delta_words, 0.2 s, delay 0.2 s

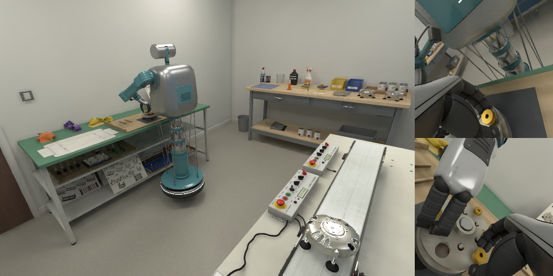R -595 635 2249, 0 100 1, -76 0 65, 32, tips 15 23 124, 23 70 125, 6 71 125. L -670 633 2166, -1 100 -1, -100 -1 8, 32, tips 15 -23 124, 23 -71 126, 6 -71 125. Base. Camera 739, -2 41 91, 100 4 0

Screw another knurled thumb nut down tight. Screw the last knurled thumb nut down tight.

R right 1 near 1 ccw 52 close 1t500500500i500500500m500500500 L right 0 ccw 52 close 1t500500500i500500500m500500500
